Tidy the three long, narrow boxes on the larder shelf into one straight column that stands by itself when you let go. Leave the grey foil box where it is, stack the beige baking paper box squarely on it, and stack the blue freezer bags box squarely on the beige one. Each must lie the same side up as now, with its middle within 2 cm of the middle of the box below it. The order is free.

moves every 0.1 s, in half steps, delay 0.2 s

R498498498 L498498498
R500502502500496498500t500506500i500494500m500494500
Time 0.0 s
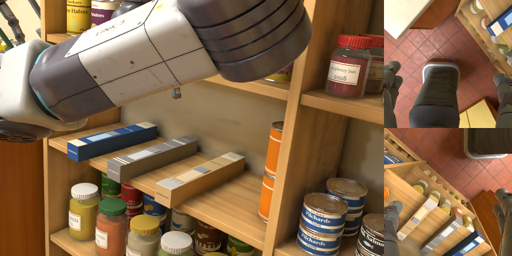C519 R475547438500600500400500492126t500425646i512574647m488574647e508505352 L382541505500600500600500508126t500575645i512426647m488426647e314478437

R504508508498488494500t500512500i500489500m500489500
R509520520496474486500i500489500m500489500
R517534533493460478500t500510499i500490499m500490499
R523544543491448472500t500507500i500489500m500489500
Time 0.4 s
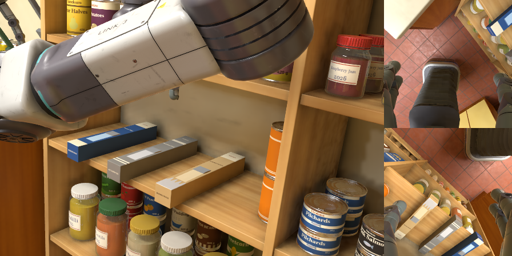C519 R476548439502600499401502488120t500431646i512568647m488568647e509505353 L382541505500600500600500508126t500575645i512426647m488426647e314478437

R526552547491440468500t500506500i500489500m500489500
R526556549491436468500t500505500i500490500m500490500 L498496496
R528556551491434466500t500506500i500496500m500496500
R528556551491434466500t500507500i500496500m500496500
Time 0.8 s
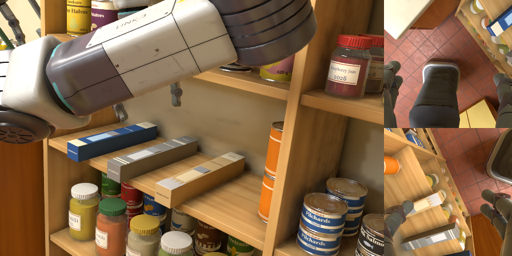C519 R482558449524597497416519450094t500442646i512553647m488553647e514504367 L382541505500600500600500508126t500575645i512426647m488426647e314478437

R528556551491436466500t500500501i500497500m500497500
R528556549491436466500t500511501i500487500m500487500
R530556549491434464500t500501500i500499500m500499500
R530556549491434466500t500505499i500497500m500497500
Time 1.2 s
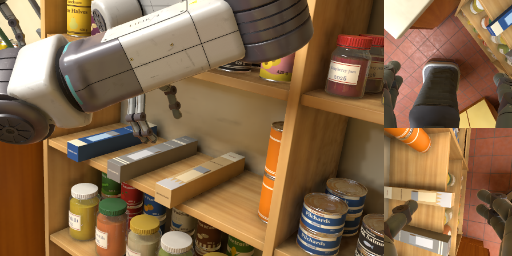C519 R489570461546589506454530416084t500447646i512548647m488548647e518505380 L382541505500600500600500508126t500575645i512426647m488426647e314478436

R530558549491436466500t500499499i500505500m500505500
R530558549491434466500i500504500
R530558549491434466500
R532556549491434466500
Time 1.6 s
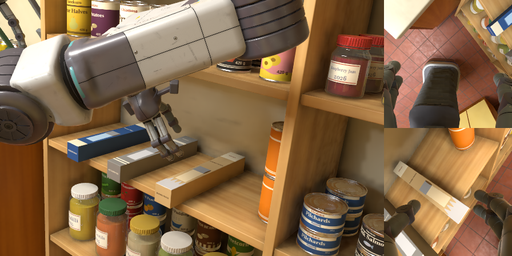C519 R496583472559577525504528404076t500452646i512545647m488545647e519506388 L382541505500600500600500508126t500575645i512426647m488426647e314478436

R534558549491434466500
R533554545491438468500m500501500
R531548541491444470500
R525536533493456476500
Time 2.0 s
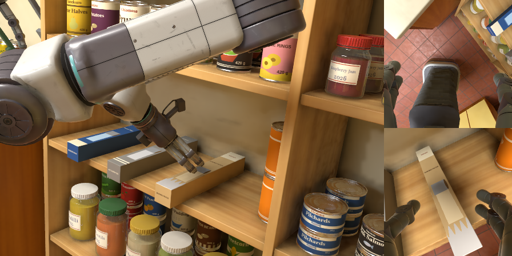C519 R502593482560566545547516413079t500451646i512548647m488547647e518505393 L382541505500600500600500508126t500575645i512426647m488426647e314478436

R517524523497468484500
R508512510498482492500
hold
hold
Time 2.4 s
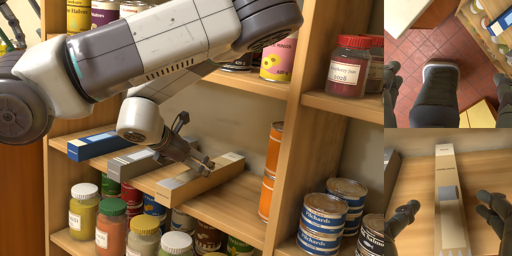C519 R508602490553559561575501434079t500451646i512548647m488548647e518505396 L382541505500600500600500508126t500575645i512426647m488426647e314478436

hold
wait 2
R498492498
hold
hold
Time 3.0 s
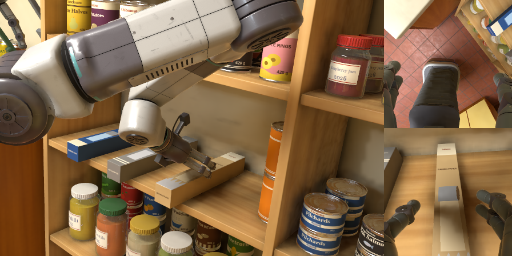C519 R508603490552559561576500435079t500451646i512548647m488548647e518505396 L382541505500600500600500508126t500575645i512426647m488426647e314478436

hold
R502502502t500505500i500496500m500496500
R508510506
R516524515i500496500m500496500
R519536519i500496500m500495500
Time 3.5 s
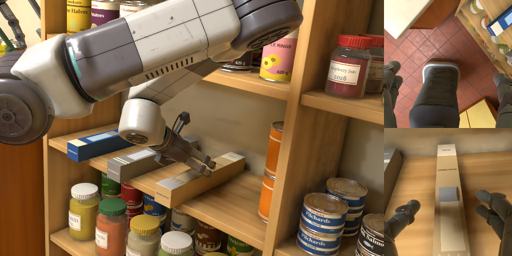C519 R508603490552559561576500435078t500452646i512548647m488547647e518505396 L382541505500600500600500508126t500575645i512426647m488426647e314478436

R515540517t500502500i500495500m500495500
R510538510t500504500m500495500
R504528504t500504500i500495500m500495500
R502518500t500504500i500495500m500495500
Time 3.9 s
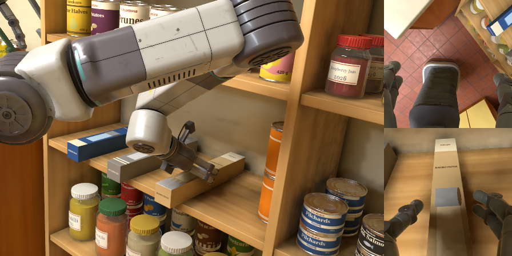C519 R512610494552559561576500435069t500456646i512542647m488542647e520512399 L382541505500600500600500508126t500575645i512426647m488426647e314478436

Rt500505500i500495500m500495500
R498500498t500505500i500495500m500495500
Rt500505500i500495500m500495500
Rt500505500i500495500m500495500
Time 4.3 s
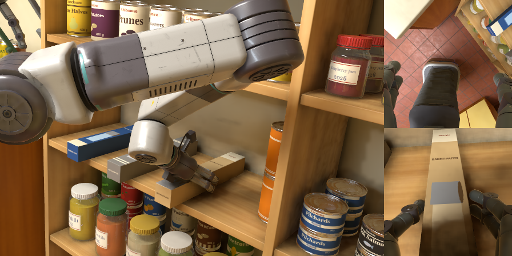C519 R513615495552559561576500435060t500460646i512538647m488537647e522516401 L382541505500600500600500508126t500575645i512426647m488426647e314478436

Rt500505500i500494500m500494500
Rt500505500i500494500m500494500
Rt500501500i500494500m500499500
Rt500506499i500496499m500496499
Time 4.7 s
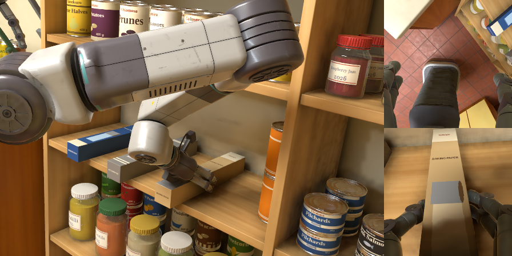C519 R513615495552559561576500435048t500466646i512532647m488531647e522517401 L382541505500600500600500508126t500575645i512426647m488426647e314478436

Rt500512497i500493498m500492498
Rt500517495i500490497m500488497
R498492498m500489497
R498480498t500516496i500488497m500488497
R496464498
R492440502
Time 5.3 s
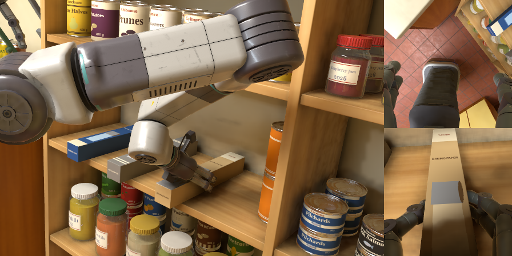C519 R513615495552559561576500435044t500468645i512530647m488530647e522516401 L382541505500600500600500508126t500575645i512426647m488426647e314478436

R484422509
R471430521
R459454529
R463478529
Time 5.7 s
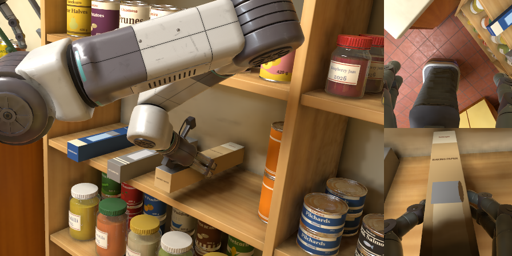C519 R511604496552559561576500435044t500469645i512530647m488530647e520509398 L382541505500600500600500508126t500575645i512426647m488426647e314478436

R473490521
R488496508
R494494500
R496492498502498498500
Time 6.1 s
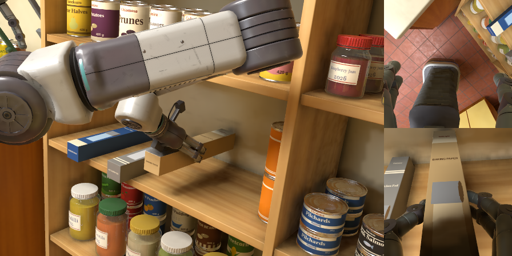C519 R504599502552559561576500435044t500469645i512530647m488530647e521515400 L382541505500600500600500508126t500575645i512426647m488426647e314478436

hold
R498496498
hold
hold
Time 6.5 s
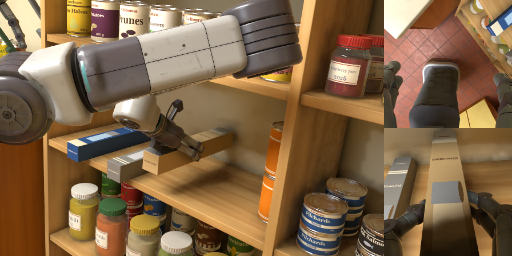C519 R504599502552559562576500436044t500469645i512530647m488530647e522516401 L382541505500600500600500508126t500575645i512426647m488426647e314478436

R490496506
R477496515502502500500
R463496527
R457496533502500498500
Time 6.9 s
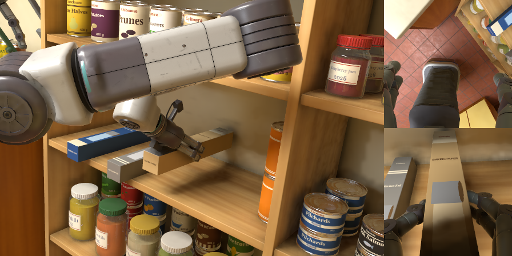C519 R503599503552559562577500436044t500469645i512530647m488530647e522517401 L382541505500600500600500508126t500575645i512426647m488426647e314478436

R455496534502500498500
R455496536502502498500e491684522
R449496540e471678535
R443496542
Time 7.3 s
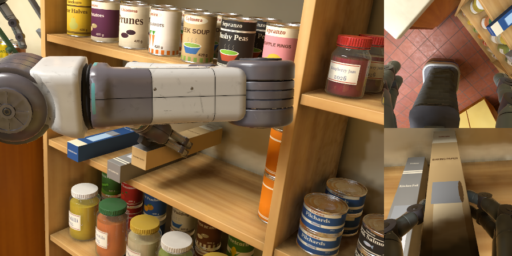C519 R495599510553558562576500435044t500469645i512530647m488530647e525540405 L382541505500600500600500508126t500575645i512426647m488426647e314478436

R441498542
R449504536
R463512527e473532539
R482516513e491498524
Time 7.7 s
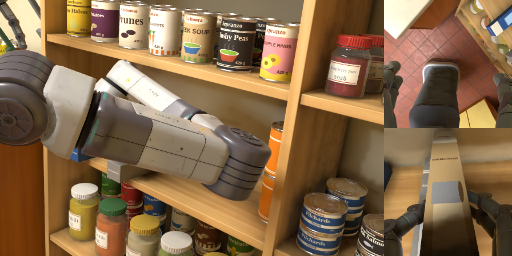C519 R487599517554558561575500434044t500469645i512530647m488530647e518570413 L382541505500600500600500508126t500575645i512426647m488426647e314478436

R494514504e500488512
R498510496502500500500e500496504
hold
hold
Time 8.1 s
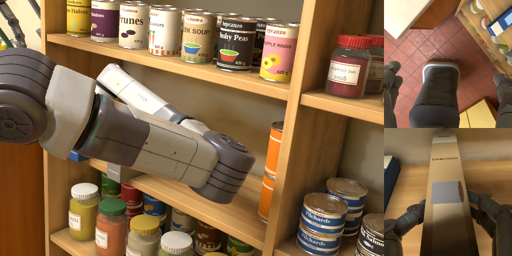C519 R480603523554557562575500434044t500469645i512530647m488530647e515573419 L382541505500600500600500508126t500575645i512426647m488426647e314478436

Rt500514497
R498500498t500507499i500495499m500494499
R498502498t500499500i500501500m500500501
Rm500501500
Rt500499500i500502500m500502500
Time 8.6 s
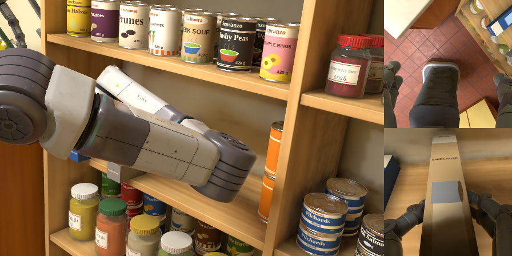C519 R480603523554557562575500434045t500468645i512530647m488530647e515572418 L382541505500600500600500508126t500575645i512426647m488426647e314478436

Rt500498500i500502500m500502500
R498494496t500497500i500503500m500503500
R492482492t500490500i500509500m500509500
R486466486t500486500i500514500m500514500
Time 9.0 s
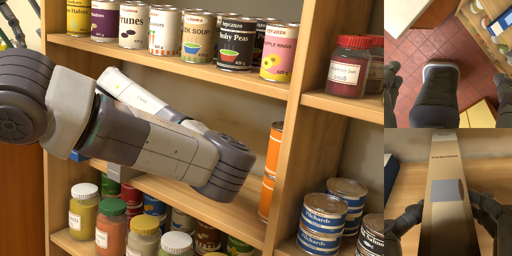C519 R480604523554557562575500434049t500466645i512532647m488532647e515573418 L382541505500600500600500508126t500575645i512426647m488426647e314478436

R471444481i500514500m500513500
R456432485i500509500e489488536
R437446514t500497500e472492567
R426472544498500500500e453498588
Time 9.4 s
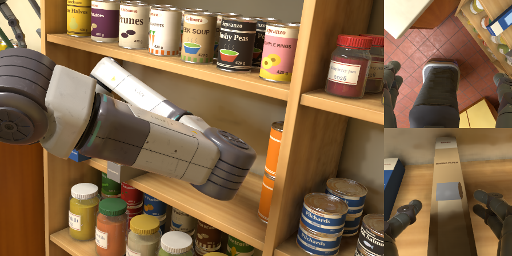C519 R476596520554557562576500435075t500453646i512545647m488545647e515572419 L382541505500600500600500508126t500575645i512426647m488426647e314478436

R418498563e441502596
R422510565500498502500e441492586
R424526563500498502500e443486578
R428538560e442482572
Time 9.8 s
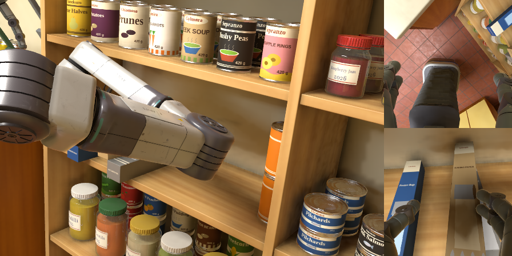C519 R462592530554557562575499434080t500451646i512548647m488549647e507570435 L382541505500600500600500508126t500575645i512426647m488426647e314478436

R436538554500498502500e446480562
R447536542e452482548
R463528529e463488535
R475516519e475492521
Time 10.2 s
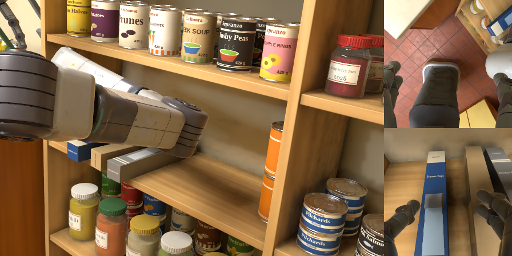C519 R448600542553558562576500435079t500451646i512548647m488548647e496567450 L382541505500600500600500508126t500575645i512426647m488426647e314478436

R488506508
hold
hold
hold
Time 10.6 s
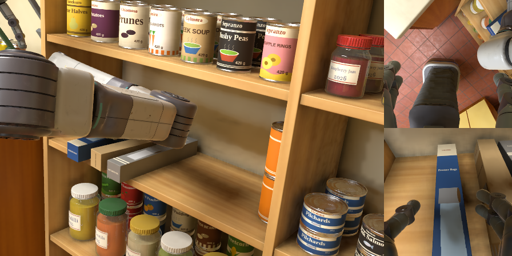C519 R444604546553558562576500435079t500451646i512548647m488548647e491565455 L382541505500600500600500508126t500575645i512426647m488426647e314478436

R497496482t500503500i500498500m500498500e504490502
R493496462t500504500m500499500e510478500
R488494434506502492500t500509500i500495500m500495500e512466502
R485494411514504486500t500499500i500499500m500500499e506458506
R483496399521506481500t500505500i500495500m500495500e496456514
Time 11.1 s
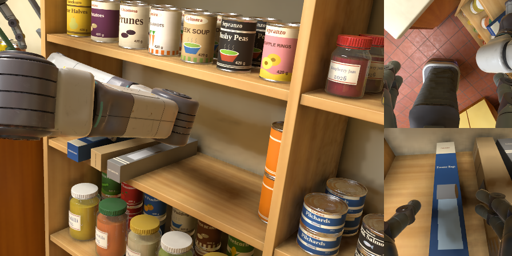C519 R443604543552558562576500435076t500453646i512547647m488547647e492563455 L382541505500600500600500508126t500575645i512426647m488426647e314478436

R485496399521506481500t500497500i500501500m500501500e481456521
R487498418517506483500e477468523
R486500435512504486500i500502500e465456531
R486504447510504490500e442416544
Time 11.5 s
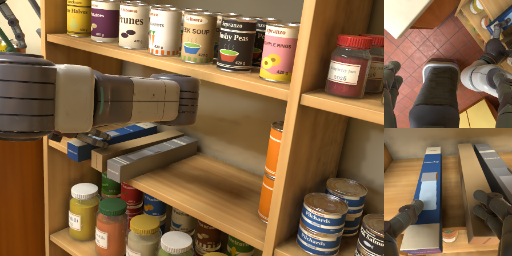C519 R440603524560544567575500433069t500457646i512543647m488543647e492553457 L382541505500600500600500508126t500575645i512426647m488426647e314478436

R490502450510504490500e418386549
R496516454512506488500e400406547
R499540460514506486500e382442544
R503548474512506486500e397482535
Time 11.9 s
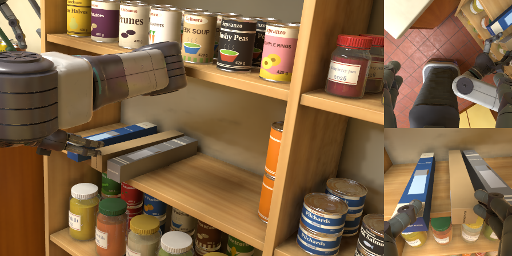C519 R438604512564533569573500432073t500454646i512545647m488545647e482538465 L382541505500600500600500508126t500575645i512426647m488426647e314478436

R502538492508504490500e429502522
R502522498504502496500e466508511
hold
hold
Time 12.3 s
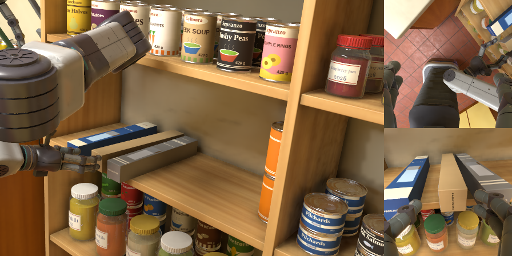C519 R438611507569521569571499430073t500454646i512545647m488545647e462531472 L382541505500600500600500508126t500575645i512426647m488426647e314478436

hold
hold
hold
hold
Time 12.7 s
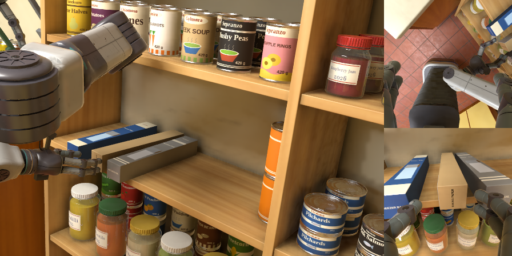C519 R439613507569520570571500430073t500454646i512545647m488545647e461531472 L382541505500600500600500508126t500575645i512426647m488426647e314478436

R498498500
hold
hold
R508504502t500501500i500499500m500499500e490492502
R520512509502498500500t500505500i500495500m500495500e486488502
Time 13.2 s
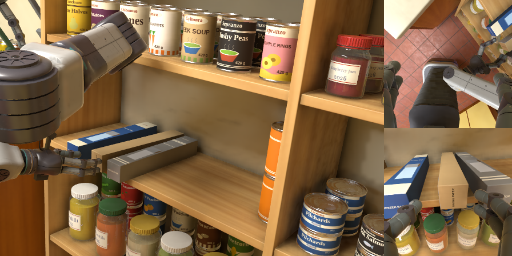C519 R439613507569520569571500429073t500454646i512545647m488545647e461531472 L382541505500600500600500508126t500575645i512426647m488426647e314478436

R531512521502496498500e500490498
R535508527t500505500i500495500m500495500e510494496
R531504527500498500500t500505500i500495500m500495500e518496495
R521502521t500505500i500495500m500495500e512498496
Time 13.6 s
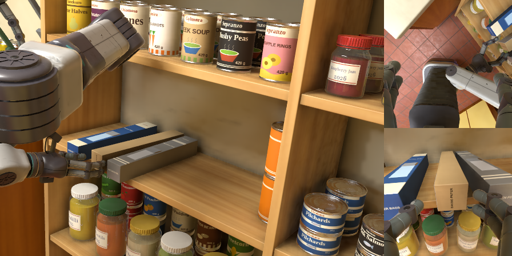C519 R442615510568519571572500430067t500458646i512542647m488542647e460529472 L382541505500600500600500508126t500575645i512426647m488426647e314478436

R512496512t500505500i500495500m500495500
Rt500505500i500495500m500495500
Rt500505500i500495500m500495500
Rt500505500i500495500m500495500
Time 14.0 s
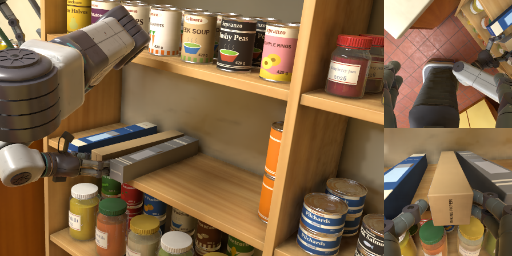C519 R447616515568519571572500431056t500463646i512536647m488536647e462528472 L382541505500600500600500508126t500575645i512426647m488426647e314478436

Rt500505500i500494500m500495500
Rt500505500i500494500m500495500
Rt500501500i500499500m500499500
Rt500506499i500496499m500496499
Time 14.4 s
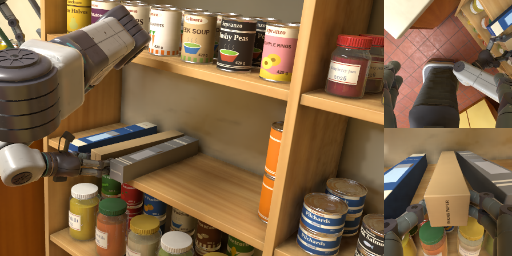C519 R448616515568519571573500431047t500468646i512532647m488532647e463528471 L382541505500600500600500508126t500575645i512426647m488426647e314478436

Rt500512497i500492498m500492498
Rt500516495i500488497m500489497
Rt500517495i500487497m500488497
R492494492500498500500t500517495i500487497m500487497
R484490485502494502500i500486497
R481488481510492510500
R483490481519492519500m500487497
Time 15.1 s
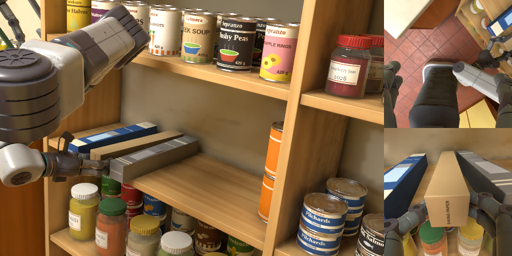C519 R447616514567519572573500432042t500471645i512530647m488530646e463528471 L382541505500600500600500508126t500575645i512426647m488426647e314478436

R485492481523492525500
R487492484523492527500
R490490488525496529500
R496492492525498529500
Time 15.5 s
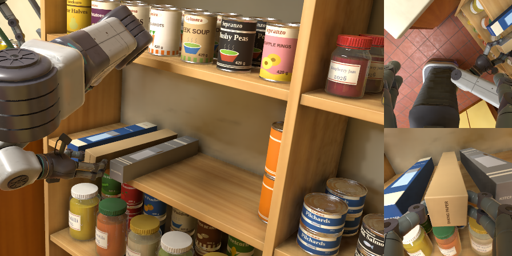C519 R443615511560518578576519437042t500471645i512529647m488530646e464528471 L382541505500600500600500508126t500575645i512426647m488426647e314478436

R498494496523498529500
R500494498523498527500
R498496498523500529500e504506500
R498496498523500529500e488496504
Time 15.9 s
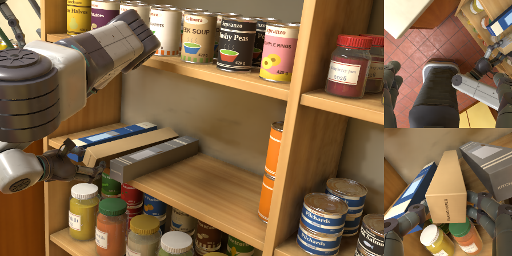C519 R443614510555517582570544444042t500471645i512529647m488530646e468530470 L382541505500600500600500508126t500575645i512426647m488426647e314478436

R498498498523500527500e482494505
R498498498525500529500e480496505
R498500498525500529500e482500505
R500500498523498529500e480498505
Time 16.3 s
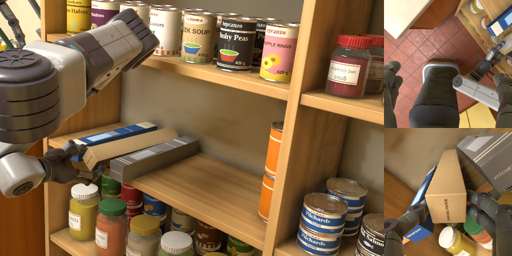C519 R443613509553513584559565453042t500471645i512529647m488530646e467529470 L382541505500600500600500508126t500575645i512426647m488426647e314478436

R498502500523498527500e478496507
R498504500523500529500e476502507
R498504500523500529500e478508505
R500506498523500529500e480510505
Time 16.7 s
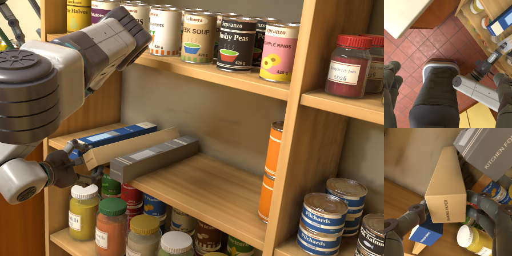C519 R443614509550509586544583466042t500470645i512529646m488530647e463529471 L382541505500600500600500508126t500575645i512426647m488426647e314478437

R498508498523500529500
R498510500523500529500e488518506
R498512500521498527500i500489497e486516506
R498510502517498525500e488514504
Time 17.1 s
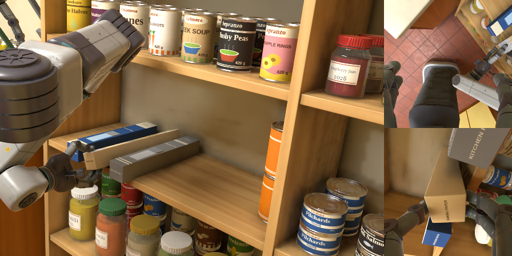C519 R443614509549504587528594480042t500470645i512528647m488529647e460530472 L382541505500600500600500508126t500575645i512426647m488426647e314478436

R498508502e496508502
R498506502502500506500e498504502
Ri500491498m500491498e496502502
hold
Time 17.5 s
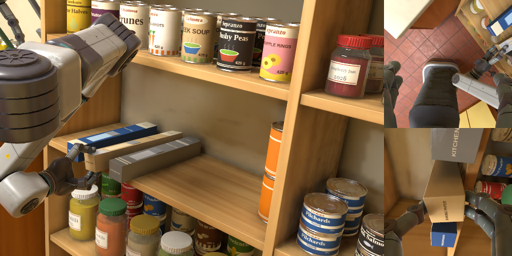C519 R443615509548500588513599493042t500468645i512527646m488527646e458533473 L382541505500600500600500508126t500575645i512426647m488426647e314478437

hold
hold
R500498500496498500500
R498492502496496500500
